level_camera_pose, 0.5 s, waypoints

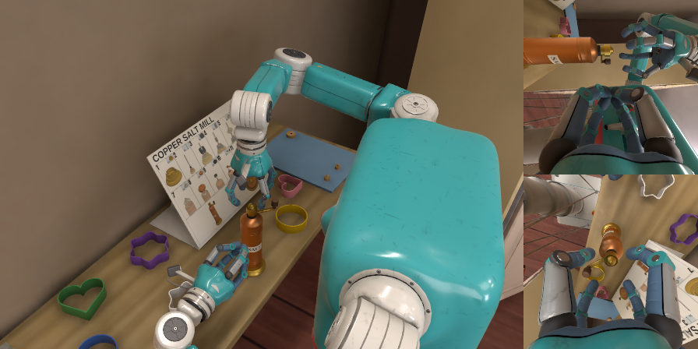R -14 635 740, 0 100 0, -55 0 83, 61, tips 0 -37 123, 36 0 123, 0 37 123, -36 0 123. L -36 683 621, 51 -9 86, -64 -71 30, 5, tips 0 9 123, 10 0 123, 0 -9 123, -9 0 123. Base. Camera 1697, 1 62 79, 100 -1 0
R497659435500600500445500583061t500500500i500500500m500500500r500500500 L491671405551491586436429530005t500500500i500500500m500500500r500500500 B500500500

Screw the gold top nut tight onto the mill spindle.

R497646435500600500444500583061r499500500 Lm500500499
